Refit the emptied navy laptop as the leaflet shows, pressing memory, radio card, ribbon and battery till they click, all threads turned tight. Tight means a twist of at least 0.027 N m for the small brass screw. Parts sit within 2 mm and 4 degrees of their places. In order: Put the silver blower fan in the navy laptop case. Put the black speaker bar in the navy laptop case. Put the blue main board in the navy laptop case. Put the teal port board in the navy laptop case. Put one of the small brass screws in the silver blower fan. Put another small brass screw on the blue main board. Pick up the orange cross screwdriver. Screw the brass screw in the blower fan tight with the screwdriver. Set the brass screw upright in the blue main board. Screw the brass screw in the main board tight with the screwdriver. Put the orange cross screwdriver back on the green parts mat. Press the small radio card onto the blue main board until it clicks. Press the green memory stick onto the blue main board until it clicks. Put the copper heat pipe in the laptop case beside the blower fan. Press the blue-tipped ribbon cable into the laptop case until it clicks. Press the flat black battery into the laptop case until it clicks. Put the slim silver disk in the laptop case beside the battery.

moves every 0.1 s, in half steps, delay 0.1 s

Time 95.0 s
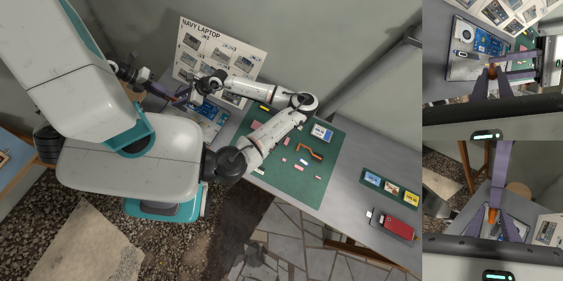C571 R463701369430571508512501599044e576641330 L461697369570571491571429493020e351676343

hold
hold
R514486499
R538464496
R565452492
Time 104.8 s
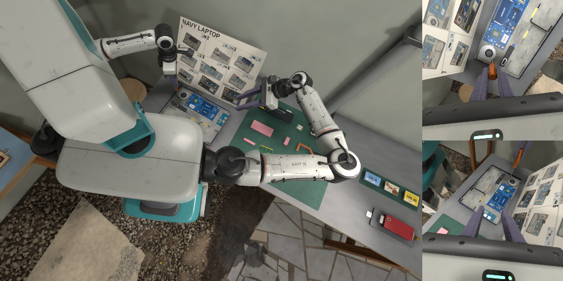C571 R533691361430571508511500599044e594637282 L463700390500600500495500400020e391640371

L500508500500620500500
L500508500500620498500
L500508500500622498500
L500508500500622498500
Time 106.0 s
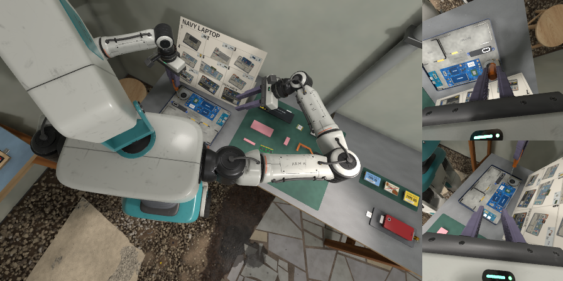C571 R533691361430571508511500599044e594637282 L463699390500600499419500559020e391639372

L500500500502386500500e498498500
L500500500500382500500
L502500500500382500500
L502500500500382500500
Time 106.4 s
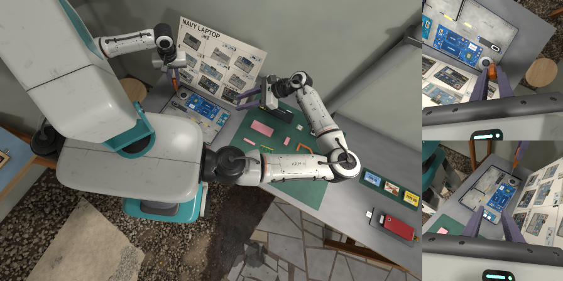C571 R533691361430571508511500599044e594637282 L463699390500600500402500478020e390639371

L502500500500382500500e502502500
L500500500500382500500
L500500500500382500500e500500500
L500500500500382500500
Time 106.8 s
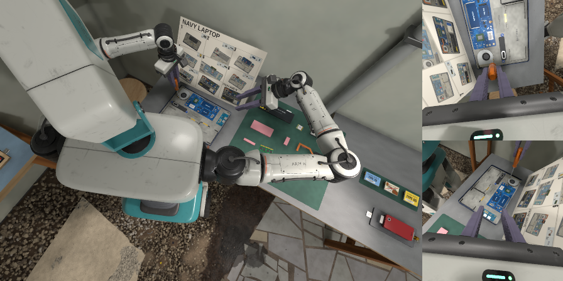C571 R533691361430571508511500599044e594637282 L463699390500600500456500410020e391640371

L500498502500382500500
L500500502498382500500e502502500
L500500502498382500500
L498500502500382500500
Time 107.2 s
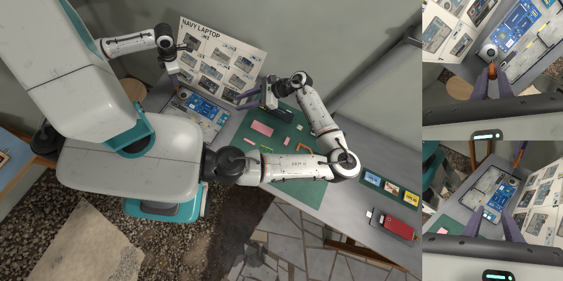C571 R533691361430571508511500599044e594637282 L463699391500600500543500410020e391640371

L498500500500382500500
L498500500500382500500e498500500
L500500500500380500500
L500500500500380500500
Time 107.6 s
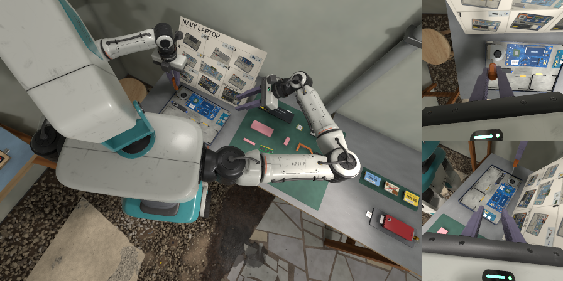C571 R533691361430571508511500599044e594637282 L463699391500600500597500477020e391641371

L498500498498382500500
L498500500500382500500e502504500
L500500500500382500500
L500500500500390500500
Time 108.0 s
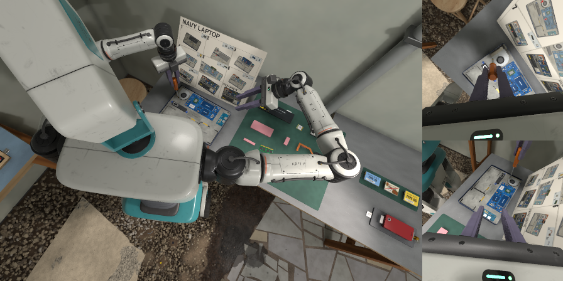C571 R533691361430571508511500599044e594637282 L463699391500600500578500562020e391643371

L500506500500432500500
L500510500500476500500
hold
hold
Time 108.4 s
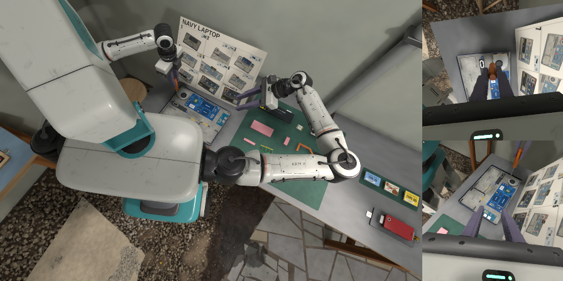C571 R533691361430571508511500599044e594637282 L463700391500600500546500589020e391644371

hold
L500508500500550500500e494496500
L500508500500600500500e494494500
L500508500500620500500e496496500
L500508500500622500500e496496500
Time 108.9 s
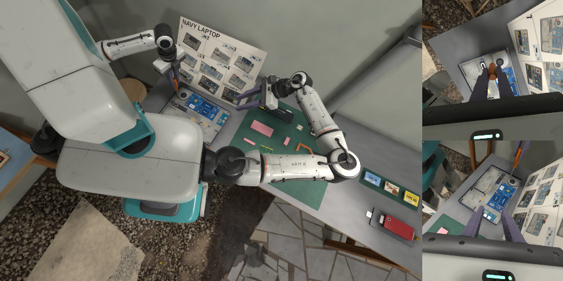C571 R533691361430571508511500599044e594636282 L463700391500600500581500558020e391643371

L500508500500620500500e496496500
L502508500500620500500e498498500
L502508500500620500500e498498500
L502508500500622500500e498498500
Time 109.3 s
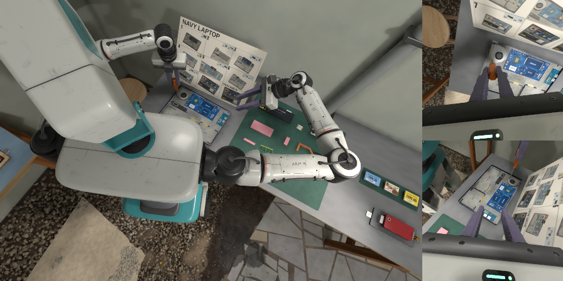C571 R533691361430571508511500599044e594636282 L463700391500600500596500473020e391641371

L502508500500622500500e498498500
L502508500500620500500e496496500
L502508500500620500500e498498500
L500508500500622500500e498500500
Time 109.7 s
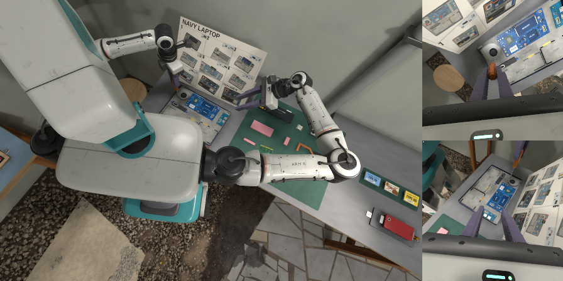C571 R533691361430571508511500599044e594637282 L463700390500600500549500413020e391640371

L500508498500622498500e494500500
L500508498500620498500e492498500
L500508498500620500500
L500508500500620500500
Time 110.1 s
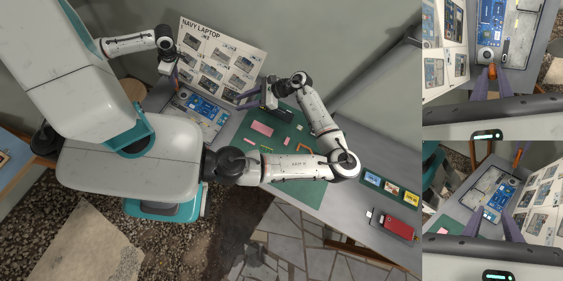C571 R533691361430571508511500599044e594637282 L463700390500600500462500407020e391639371

L500508500500622500500
L500508500498622500500
L500508500500620500500e496496500
L498508498500620498500e492496500
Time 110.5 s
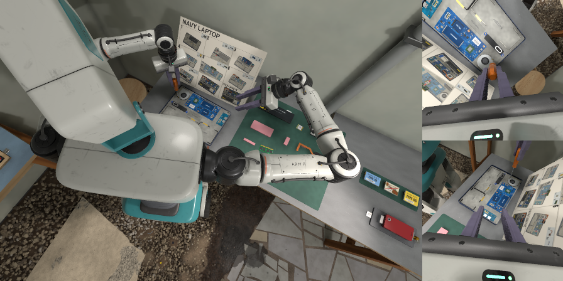C571 R533691361430571508511500599044e594637282 L463700390500600500404500472020e391639372

L498508500498622498500e494500500
L500506500498614500500e500500500
L500502500500570500500
L500498498500518500500
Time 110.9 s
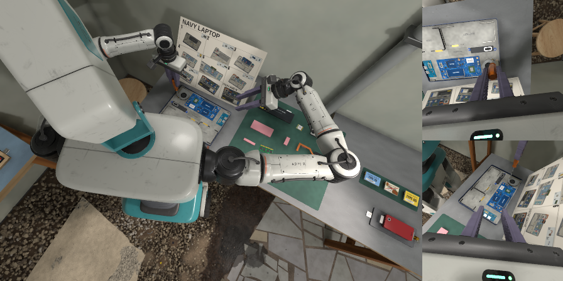C571 R533691361430571508511500599044e594637282 L463700390500600500420500561020e390638372

L500498500500456500500
L500498500500408500500
L502498500500388500500
L502498500500382500500e500496500
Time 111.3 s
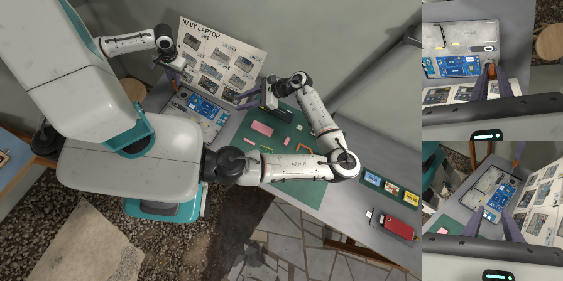C571 R533691361430571508511500599044e594637282 L463699390500600500406500533020e390638371

L502500500500382500500
L502500500500382500500
L500500500500382500500
L500500502500382500500e500498500
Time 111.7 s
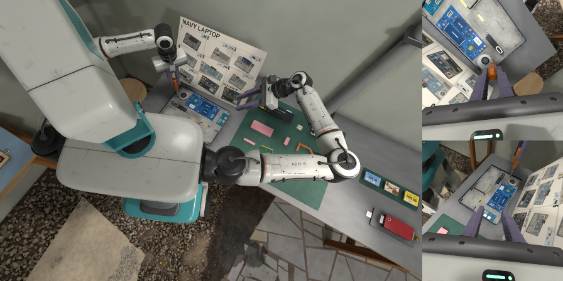C571 R533691361430571508511500599044e594637282 L463699390500600500422500438020e391639371

L500500500500382500500
L500500500500382500500
L500500500500382500500
L500500502500382500500
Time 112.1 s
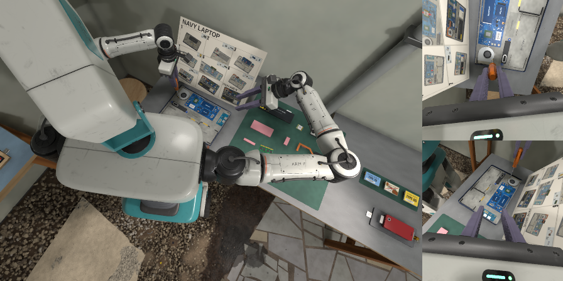C571 R533691361430571508511500599044e594637282 L463699390500600501488501401020e391639371

L500500502500382500500e502502500
L500500502500382500500
L500500500500382500500e500498500
L498500500500380500500
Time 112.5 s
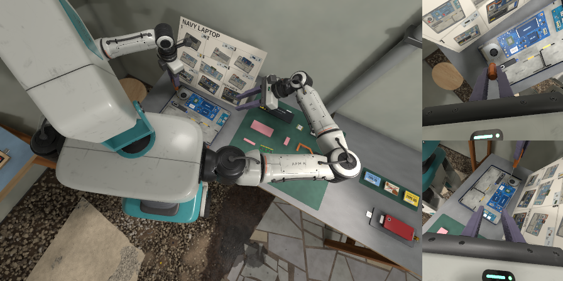C571 R533691361430571508511500599044e594636282 L463699391500600501570501429020e391640371

L498498500500380500500
L498500500500382498500
L500500500500382498500e498504500
L498502500498382500500
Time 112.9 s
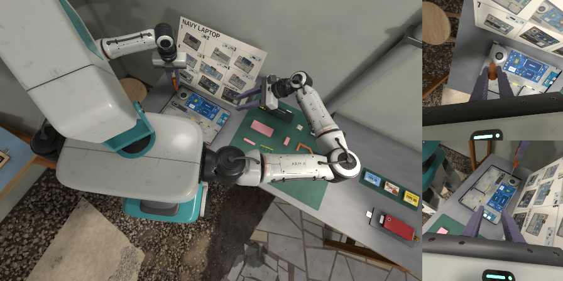C571 R533691361430571508511500599044e594637282 L463699391500600500599500511020e391641371

L500500500498382500500
L500500498500390500500
L500504498502432500500
L500510500500476500500
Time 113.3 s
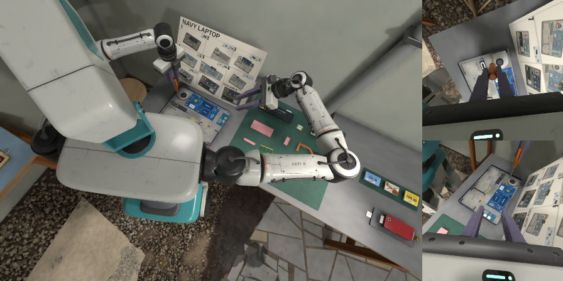C571 R533691361430571508511500599044e594637282 L463699391500600499555501583020e391643371

L500508500500496500500
hold
hold
hold
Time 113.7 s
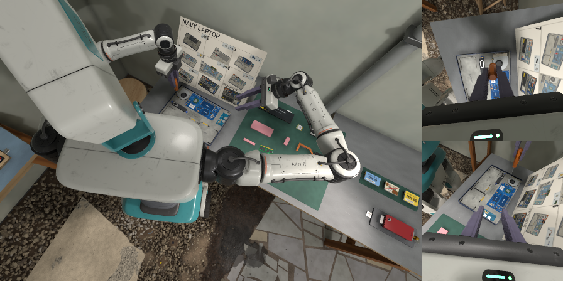C571 R533691361430571508511500599044e594637282 L463700390500600500546500589020e391643371

L500508502500550500500e496494500
L500508502500600500500e496492500
L500508502500618500500e496496500
L500508502500620500500e496498500
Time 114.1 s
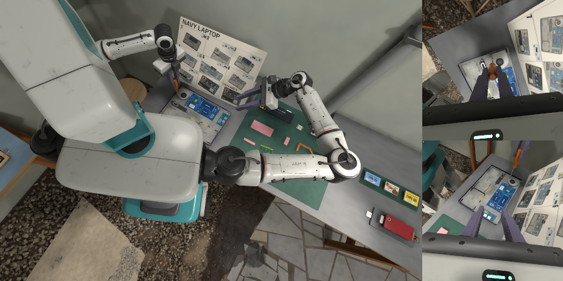C571 R533691361430571508511500599044e594636282 L463700390500600500574500567020e391642371

L500508502500622500500e498498500
L500508502500622500500e498498500
L502508500500620500500e498498500
L502508500500620500500e498498500
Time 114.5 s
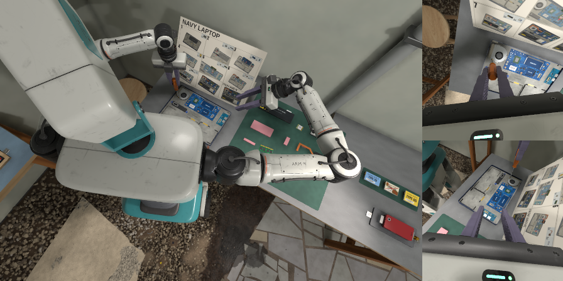C571 R533691361430571508511500599044e594637282 L463700391500600500596500472020e391641371

L502508500500620500500e498496500
L502508500500620500500e500496500
L500508500500622498500e496502500
L500508498500622498500e494500500
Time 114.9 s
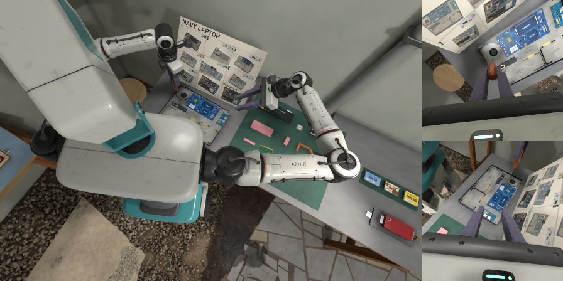C571 R533691361430571508511500599044e594637282 L463700391499600500549500413020e391639372

L500508498500620498500
L502508498500620500500
L502508498500622500500
L500508498500622500500
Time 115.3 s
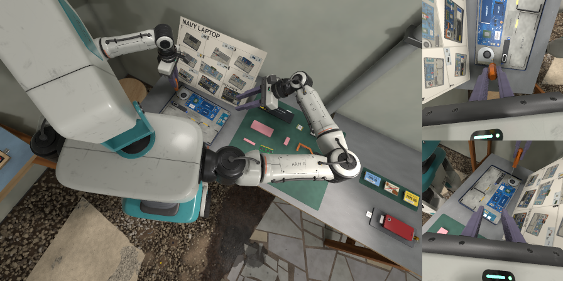C571 R533691361430571508511500599044e594637282 L463700390500600500463500407020e391639371

L500508498498620498500e494498500
L500508500498620498500e494496500
L500508498498622500500e498498500
L500508498500622500500e498500500
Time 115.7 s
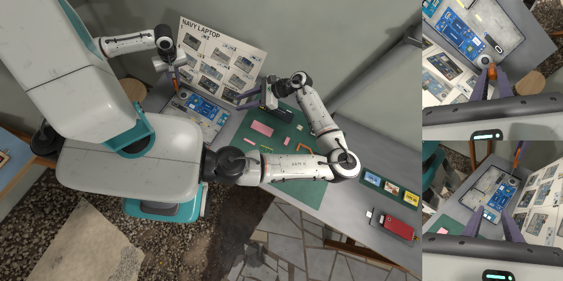C571 R533691361430571508511500599044e594637282 L463700390500600500404500472020e390638372

L498508498500620500500e496500500
L498506500498612500500
L498502500498572500500
L500498500498518500500
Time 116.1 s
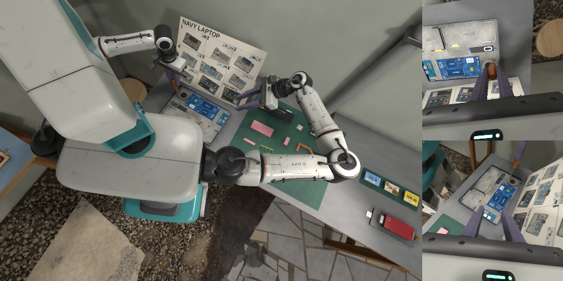C571 R533691361430571508511500599044e594637282 L463700390500600500417500555020e390638371

L500498498500456500500
L502498498500408500500
L500498500500386500500e500500500
L500498502500382500500
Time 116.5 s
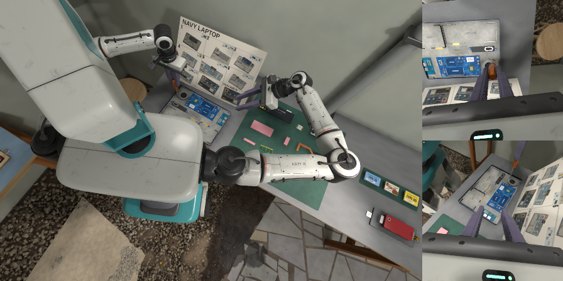C571 R533691361430571508511500599044e594637282 L463699390500600500406500533020e390638371

L502500502500382500500
L502502500500382500500e502500500
L502500500500382500500
L500498500500382500500
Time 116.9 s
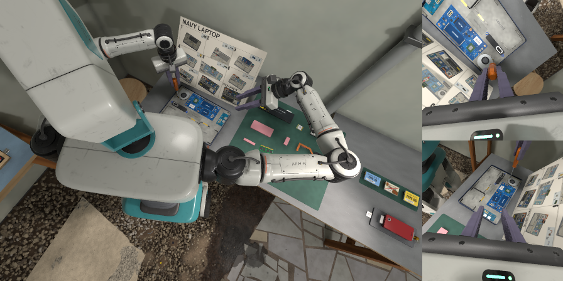C571 R533691361430571508511500599044e594636282 L463700390500600500415500447020e390638371

L500500500498382500500e500500500
L500500500498382500500
L500500502500382500500
L500500502500382500500
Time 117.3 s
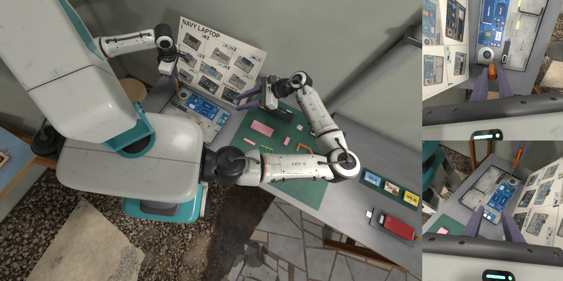C571 R533691361430571508511500599044e594637282 L463699390500600500488500401020e391639371

L500500500500382500500e502502500
L500500500500382500500
L500500500500382500500
L498500500498382500500e500500500
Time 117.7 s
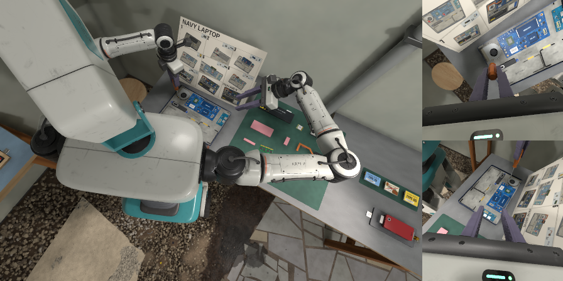C571 R533691361430571508511500599044e594637282 L463699391500600501570500429020e391640371

L498500502500382500500
L498500502500382500500
L498500498500382500500
L500498500500380500500e498498500
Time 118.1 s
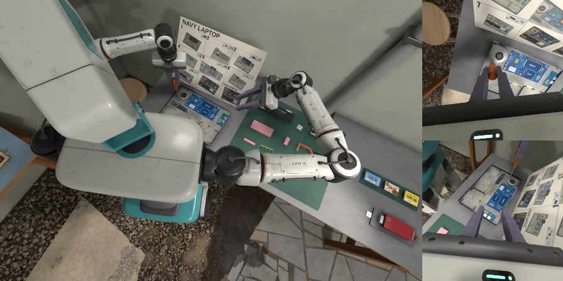C571 R533691361430571508511500599044e594636282 L463699391500600500599500510020e391640371

L500500500500382500500
L500502500500390500500
L500506498500432500500
L500508498500476500500
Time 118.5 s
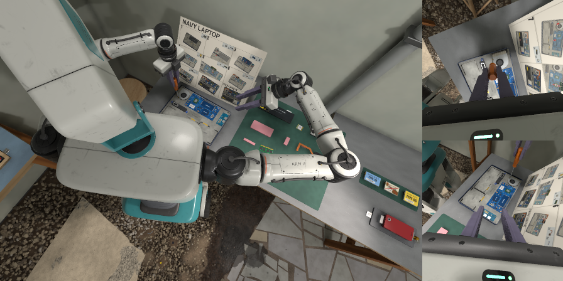C571 R533691361430571508511500599044e594637282 L463699391500600500556500583020e391641371

L500508500
hold
hold
hold
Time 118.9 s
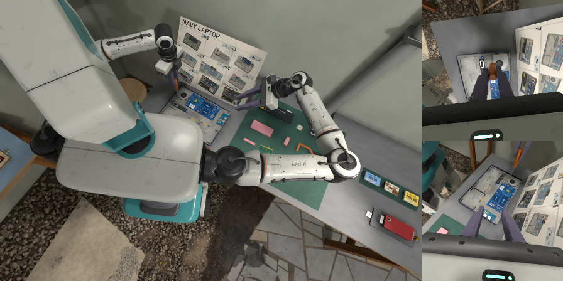C571 R533691361430571508511500599044e594637282 L463700391500600500546500589020e391642371

L500508500500550498500
L500508500500600500500
L500508500500618500500e496494500
L500508500500620500500e496494500
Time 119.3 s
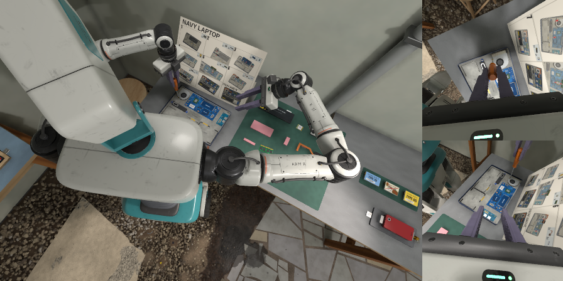C571 R533691361430571508511500599044e594637282 L463700391500600500574500567020e391642371

L500510500500622500500e498500500
L502514500500622500500
L502516500500620500500
L502520500500620500500e498502500
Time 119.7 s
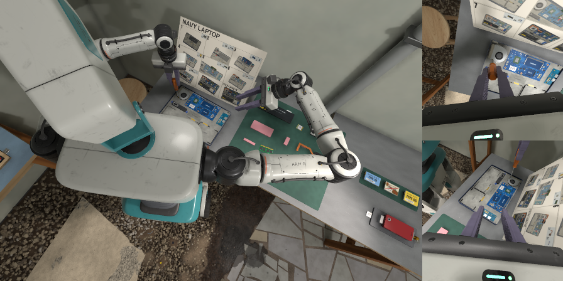C571 R533691361430571508511500599044e594637282 L463700391500600501599500484020e391640371

L500522500498622500500e498502500
L500526500498622500500e498504500
L500528498500620500500e498506500
L500532498500620500500e498510500
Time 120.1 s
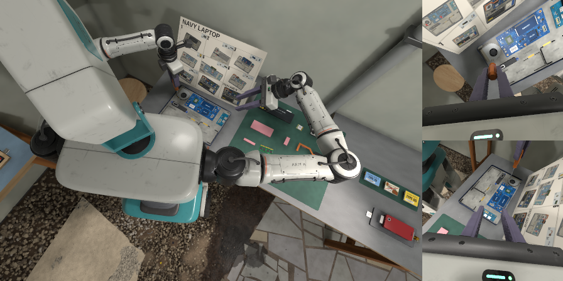C571 R533691361430571508511500599044e594637282 L463700391500600500539500408020e391639372

L500536500500622500500e496512500
Re500498500 L498538500498622500500e492516500
L498538500498622500500e490516497
L498538500498622498500e494512500
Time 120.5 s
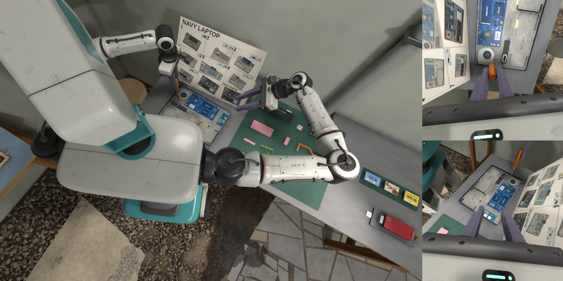C571 R533691360430571508511500599044e594637282 L464700390500600501462501407020e391638372

L498538500498622500500
L498538500498622500500
L496538500500622498500
L496538500498622498500
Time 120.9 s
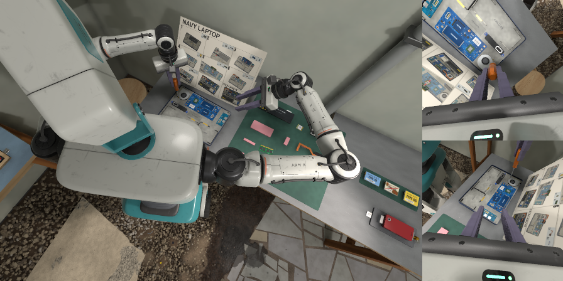C571 R533691361430571508511500599044e594637282 L464700390499600500404500472020e391637372

L496538500498622500500e496508500
L498538500498614500500
L498538500500572500500
hold
